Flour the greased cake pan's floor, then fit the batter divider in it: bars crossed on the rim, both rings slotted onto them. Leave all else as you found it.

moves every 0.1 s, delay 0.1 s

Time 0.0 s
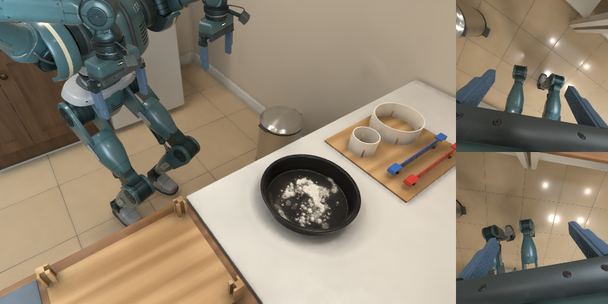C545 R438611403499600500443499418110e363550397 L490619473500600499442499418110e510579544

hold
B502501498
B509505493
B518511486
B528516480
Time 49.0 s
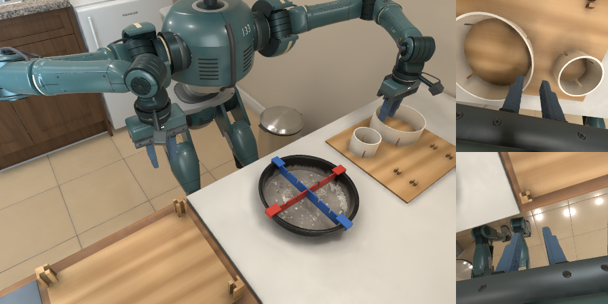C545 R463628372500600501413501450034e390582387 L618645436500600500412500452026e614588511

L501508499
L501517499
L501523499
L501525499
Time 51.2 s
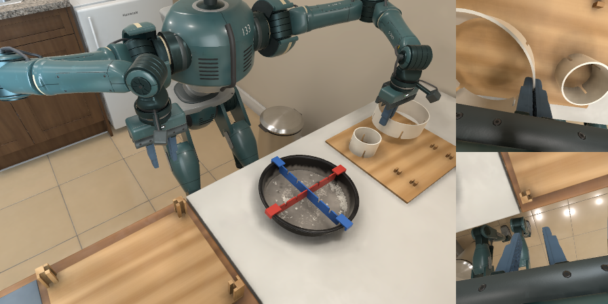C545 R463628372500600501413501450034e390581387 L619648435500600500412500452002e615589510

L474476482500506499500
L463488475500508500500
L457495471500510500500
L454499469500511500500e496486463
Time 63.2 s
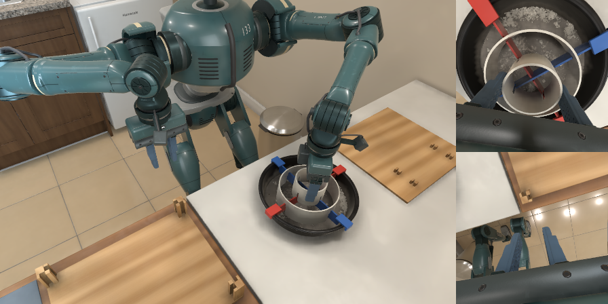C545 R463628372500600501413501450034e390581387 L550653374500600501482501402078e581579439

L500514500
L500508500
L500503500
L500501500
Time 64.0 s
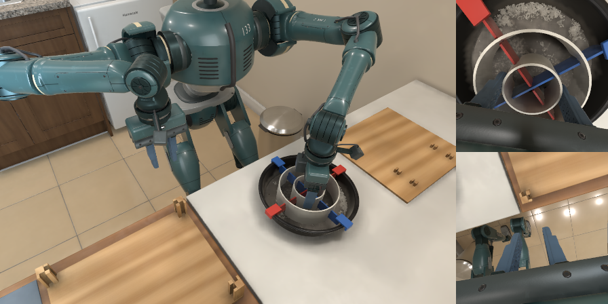C545 R463628372500600501413501450034e390581387 L550658374500600501482501402078e581581438

hold
hold
L500495500
L500487500
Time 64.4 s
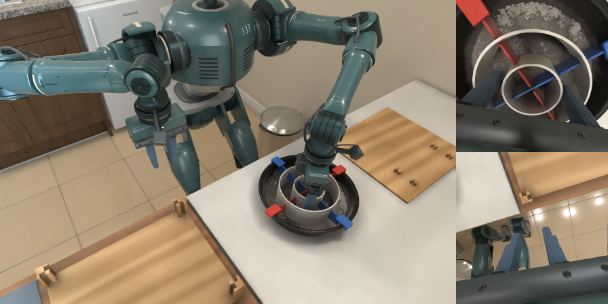C545 R463628372500600501413501450034e390581387 L550658374500600501482501402092e581581438

L500477502
L500467505
L501463513
L503462522
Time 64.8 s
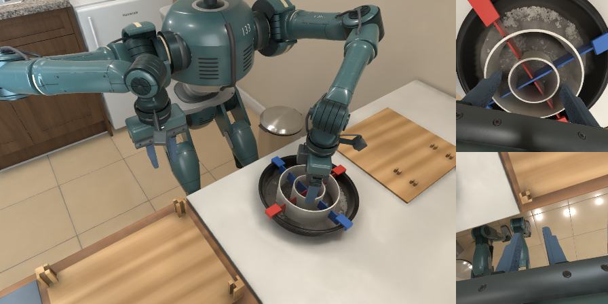C545 R463628372500600501413501450034e390581387 L550649375500600501482501402092e582577440

L504464529
L504465532e513475528
L503469529
L503476523
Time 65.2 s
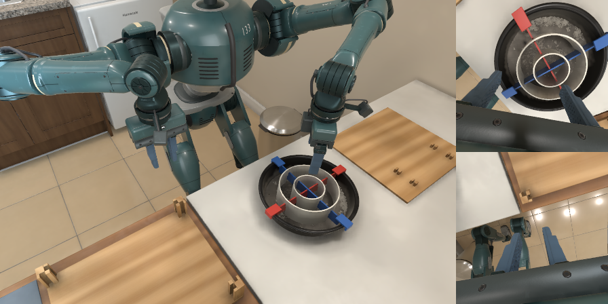C545 R463628372500600501413501450034e390581387 L551634386500600501482501402092e588567450

L502485514
L501494506
hold
L500500500
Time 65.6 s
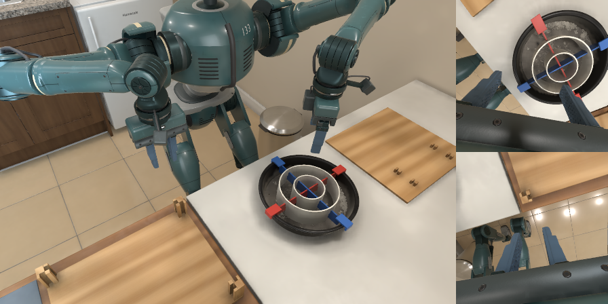C545 R463628372500600501413501450034e390581387 L552627393500600501482501402092e590563456

hold
hold
hold
hold
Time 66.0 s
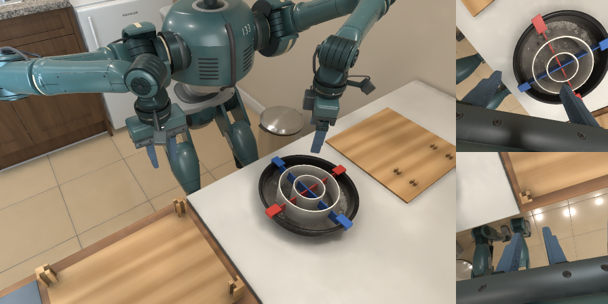C545 R463628372500600501413501450034e390581387 L552627393500600501482501402092e590563456

hold
hold
hold
hold
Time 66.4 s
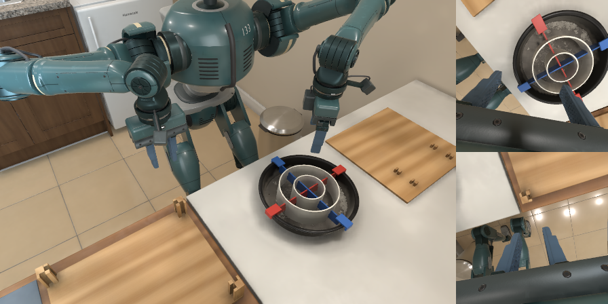C545 R463628372500600501413501450034e390581387 L552627393500600501482501402092e590563456

done
